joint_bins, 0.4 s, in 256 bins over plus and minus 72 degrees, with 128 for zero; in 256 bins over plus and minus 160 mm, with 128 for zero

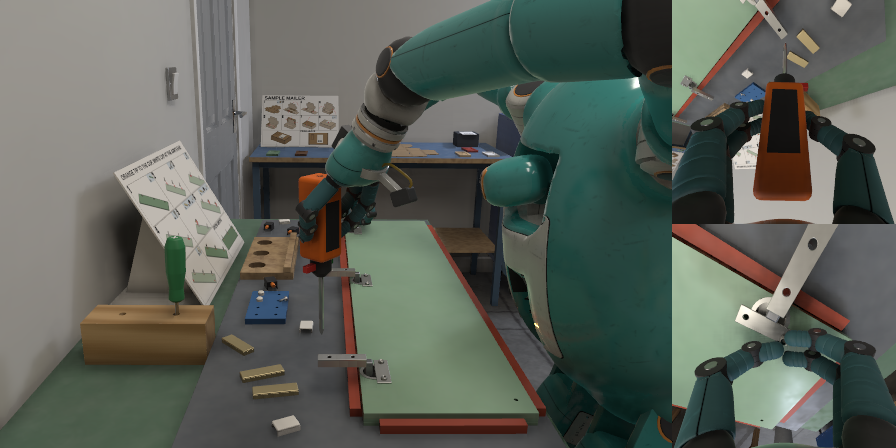R joints 69 103 -91 91 -74 55 -124, 351 -593 46, 2 -2 -100, 53 -85 3, 0, tips 0 -9 129, 12 9 130, -12 5 129. L joints 109 83 -87 130 -92 51 123, 444 142 252, 40 -36 -84, 67 74 0, 35, tips 0 26 145, 12 -26 146, -12 -26 146. Torso joints 472. Base. Camera 441 863 461, -2 -96 -27, -100 2 1

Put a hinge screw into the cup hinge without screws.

128 128 128 128 128 128 128 2 128 125 129 128 133 130 128 130 128 128 128 128 128 128 128 128 41 128 128 128 128 128 128 128 128 128 128 128 128 128
